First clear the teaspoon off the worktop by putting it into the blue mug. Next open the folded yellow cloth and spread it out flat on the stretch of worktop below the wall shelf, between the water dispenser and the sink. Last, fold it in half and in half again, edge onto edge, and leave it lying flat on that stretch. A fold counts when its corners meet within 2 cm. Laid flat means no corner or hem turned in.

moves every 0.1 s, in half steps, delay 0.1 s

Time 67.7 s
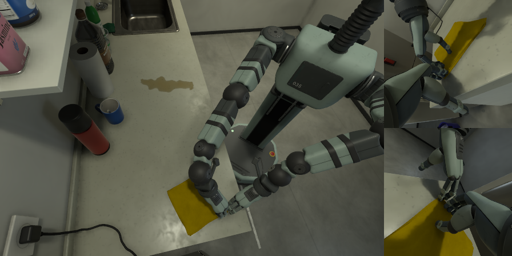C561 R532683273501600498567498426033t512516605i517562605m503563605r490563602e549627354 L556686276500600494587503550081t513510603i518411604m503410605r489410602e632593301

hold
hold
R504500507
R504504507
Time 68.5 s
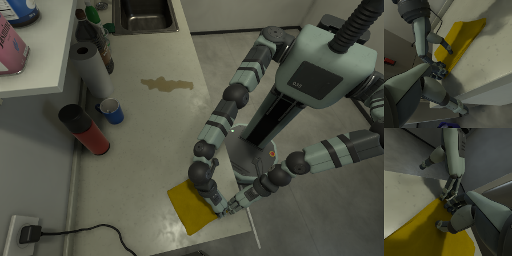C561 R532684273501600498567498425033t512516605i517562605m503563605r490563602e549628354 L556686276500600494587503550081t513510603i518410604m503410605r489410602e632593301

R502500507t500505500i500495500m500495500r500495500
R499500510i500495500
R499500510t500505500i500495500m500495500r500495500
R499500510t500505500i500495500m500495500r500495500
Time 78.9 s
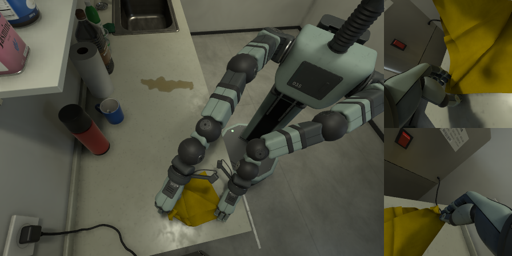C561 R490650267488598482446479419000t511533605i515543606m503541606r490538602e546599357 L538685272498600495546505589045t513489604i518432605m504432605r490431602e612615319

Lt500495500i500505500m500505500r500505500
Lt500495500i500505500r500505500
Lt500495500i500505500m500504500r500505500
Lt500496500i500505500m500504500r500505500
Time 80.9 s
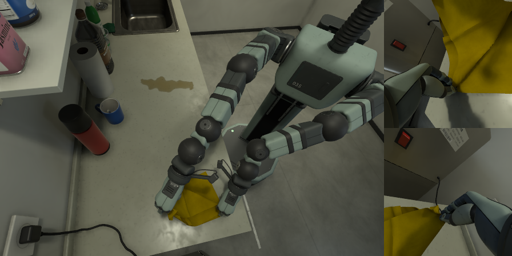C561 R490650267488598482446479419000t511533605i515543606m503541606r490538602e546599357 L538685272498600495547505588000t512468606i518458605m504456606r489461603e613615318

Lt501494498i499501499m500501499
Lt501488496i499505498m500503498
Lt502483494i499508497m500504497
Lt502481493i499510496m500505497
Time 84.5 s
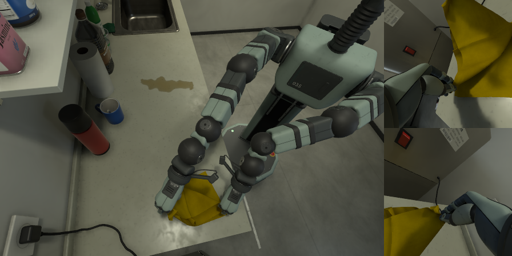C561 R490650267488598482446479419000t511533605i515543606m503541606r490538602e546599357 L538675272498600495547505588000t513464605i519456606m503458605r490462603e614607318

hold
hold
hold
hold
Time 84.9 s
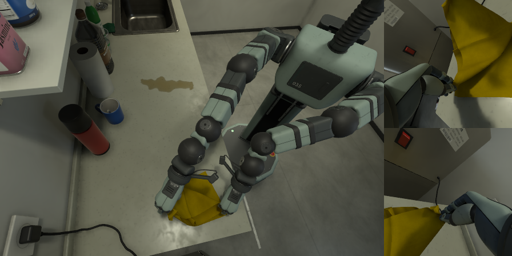C561 R490650267488598482446479419000t511533605i515543606m503541606r490538602e546599357 L538675272498600495547505588000t513464605i519456606m503458605r490462603e614607318

hold
hold
hold
hold
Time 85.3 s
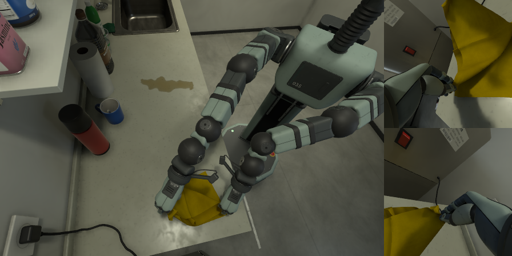C561 R490650267488598482446479419000t511533605i515543606m503541606r490538602e546599357 L538675272498600495547505588000t513464605i519456606m503458605r490462603e614607318

hold
hold
hold
hold
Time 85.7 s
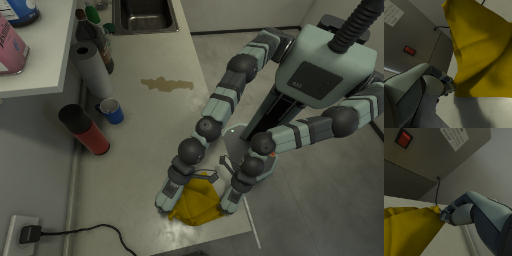C561 R490650267488598482446479419000t511533605i515543606m503541606r490538602e546599357 L538675272498600495547505588000t513464605i519456606m503458605r490462603e614607318

hold
hold
hold
hold
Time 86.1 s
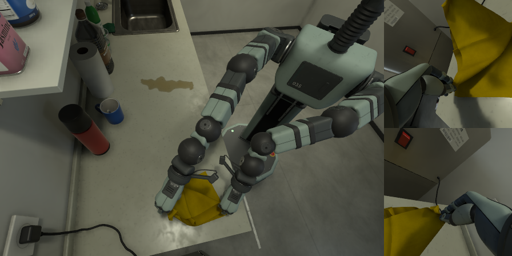C561 R490650267488598482446479419000t511533605i515543606m503541606r490538602e546599357 L538675272498600495547505588000t513464605i519456606m503458605r490462603e614607318

hold
hold
hold
hold
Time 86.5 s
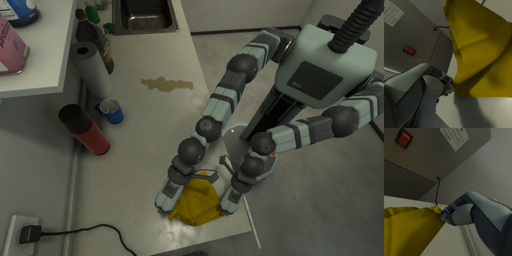C561 R490650267488598482446479419000t511533605i515543606m503541606r490538602e546599357 L538675272498600495547505588000t512464605i519456606m503458605r490462603e614607318

hold
hold
hold
hold
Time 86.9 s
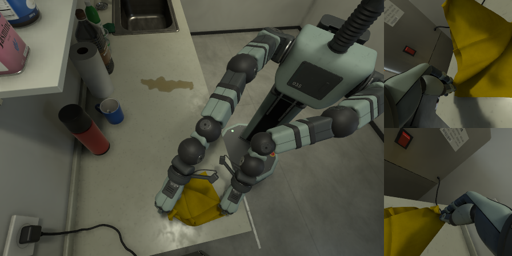C561 R490650267488598482446479419000t511533605i515543606m503541606r490538602e546599357 L538675272498600495547505588000t512464605i519456606m503458605r490462603e614607318

hold
hold
hold
hold
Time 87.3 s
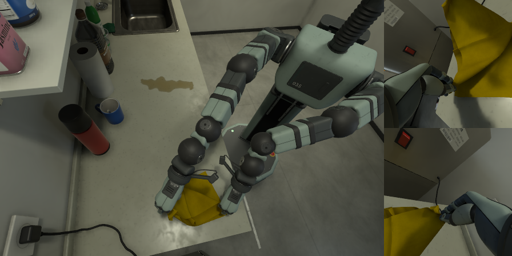C561 R490650267488598482446479419000t511533605i515543606m503541606r490538602e546599357 L538675272498600495547505588000t512464605i519456606m503458605r490462603e614607318

hold
hold
hold
hold
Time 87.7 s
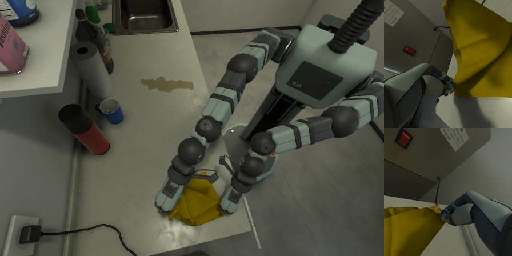C561 R490650267488598482446479419000t511533605i515543606m503541606r490538602e546599357 L538675272498600495547505588000t513464605i519456606m503458605r490462603e614607318

hold
hold
hold
hold
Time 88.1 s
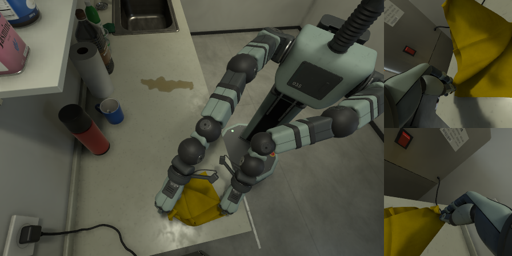C561 R490650267488598482446479419000t511533605i515543606m503541606r490538602e546599357 L538675272498600495547505588000t513464605i519456606m503458605r490462603e614607318

hold
hold
hold
hold
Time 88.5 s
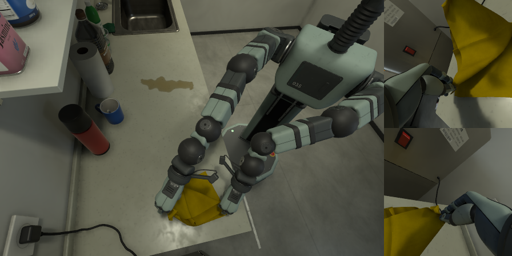C561 R490650267488598482446479419000t511533605i515543606m503541606r490538602e546599357 L538675272498600495547505588000t512463605i519456606m504460605r490462603e614607318

hold
hold
hold
hold
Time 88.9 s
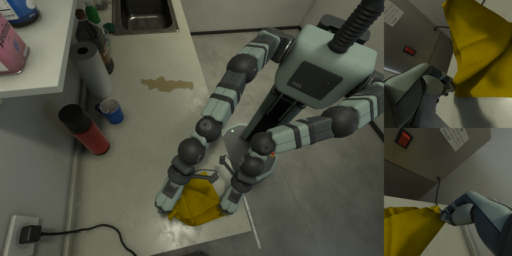C561 R490650267488598482446479419000t511533605i515543606m503541606r490538602e546599357 L538675272498600495547505588000t512462604i519456606m504460605r490462603e614607318

Re508508494
hold
Re511508490
hold
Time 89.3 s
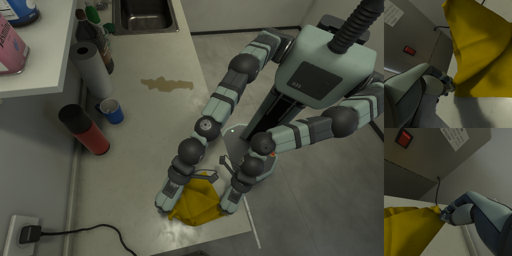C561 R490650267488598482446479419000t511533605i515543606m503541606r490538602e547598357 L538675272498600495547505588000t512462604i519456606m504460605r490462603e614607318

R505498505e509512490 L506500501
Re507518489
R506496510500502500500 L505494505500502500500
R505482536502508499500 L506474526500510502500
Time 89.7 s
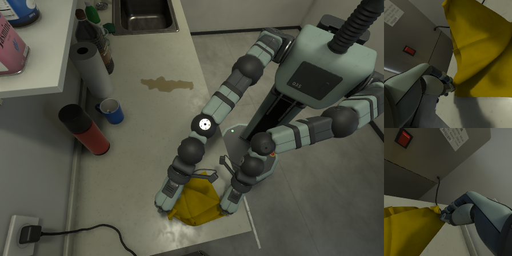C561 R490650267488598482446479419000t511533605i515543606m503541606r490538602e550598355 L538675272498600495547505588000t512462604i519456606m504460605r490462603e614607318

R502464566502512499500 L508452549499518504500
R502452589502516500500e537408524 L512432567497522503500
R504450598502518499500 L512426573497524503500
R501450601503520497500 L510426575499528504500
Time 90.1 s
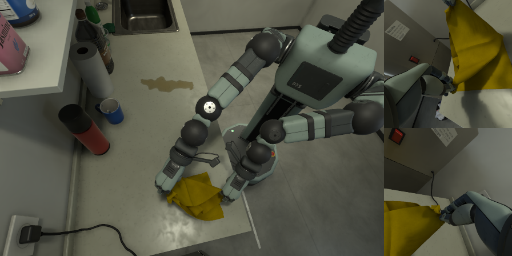C561 R490643281487598484438480424000t511533605i515543606m503541606r490538602e556582359 L539664282495600494558508581000t512462604i519457606m504460605r490462603e619595314

R500452599503520497500 L506430574500528502500
R498452597504520499500 L505430571498526501500e531452502
R498450597504520499500 L507428572497526503500e530454503
R501450595505520497500 L509428572499528504500
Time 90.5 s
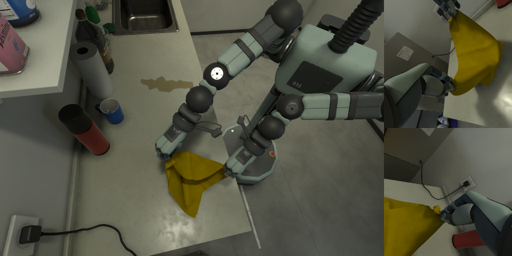C561 R490633302487598488427482434000t511533605i515543606m503541606r490538602e564566368 L540649298492599493573510567000t512462604i519457606m504460605r490462603e626581315

R502448598503520497500 L509428572499528504500
R500448599502520499500 L508426574497528503500
R500452597502520499500 L508430574498526501500
R501456593502518499500 L507438570497524503500
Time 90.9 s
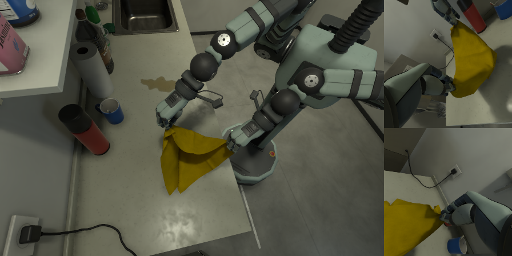C561 R490622323488599491418485445000t511533605i515543606m503541606r490538602e571555378 L541634313488599493585513551000t512462604i519457606m504460605r490462603e633571317

R501458587502516499500 L509444564499524504500
R500460582502516499500 L508448560499522504500
R502462583502518499500 L508450558501522504500
R502464583502516499500 L510452560501522504500
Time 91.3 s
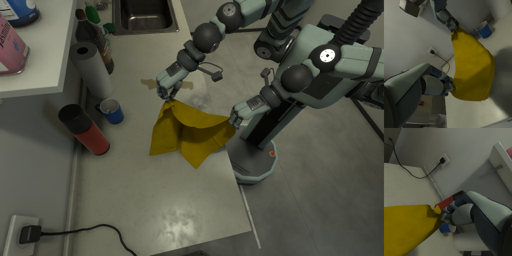C561 R489614342488599494412486455000t511533605i515543606m503541606r490538602e578549387 L542622327485599494592516535000t512462604i519457606m504460605r490462603e638564321

R504464583500516498500 L510452560499520504500
R502464583500516498500e522490526 L510452560499520504500e510488509
R501464585500516498500e527496509 L508454560499522504500
R502464581502516499500e526500494 L508454558499522506500
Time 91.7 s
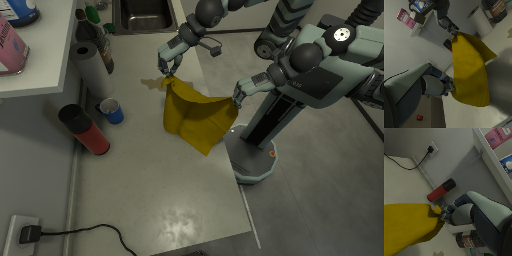C561 R489607360489599495407488466000t511533605i515543606m503541606r490538602e583546395 L543612340481598497596519520000t512462604i519457606m504460605r490462603e641560323

R502464581502516499500e521502489 L508452558499520506500
R502464581500514498500e515502491 L510452560501520504500
R502464581500514498500e509502496 L510454560501522504500
R501464577500516498500e504500499 L507454555499522504500
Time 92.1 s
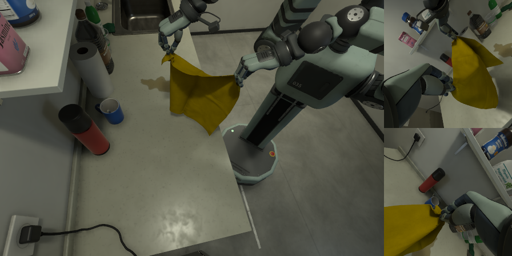C561 R489599378490599497403490477000t511533605i515543606m503541606r490538602e589546394 L544602353478597500597522505000t512462604i519457606m504460605r490462603e644557326

R502466566500514498500e501500502 L505454547499518504500
R501470546502510499500e498500501 L503456536500512502500
R501472529502506500500e496500501 L504460526500506502500
R501474521500504500500e496498501 L501460519500504502500
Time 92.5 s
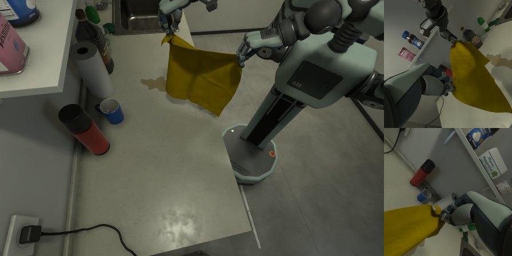C561 R489594390491600499402491485000t511533605i515543606m503541606r490538602e590546395 L545594362476597502597524494000t512462604i519457606m504460605r490462603e645555330

R502476517500504500500 L502464515500504500500
R502486509 L502478509
L503492503
hold
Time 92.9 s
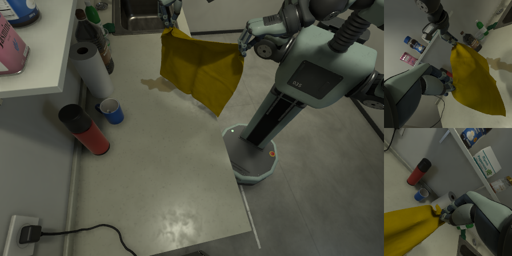C561 R489589393491600499401491487000t511533605i515543606m503541606r490538602e589545395 L544587365476597502597524492000t512462604i519457606m504460605r490462603e645554334

hold
hold
hold
R504496501
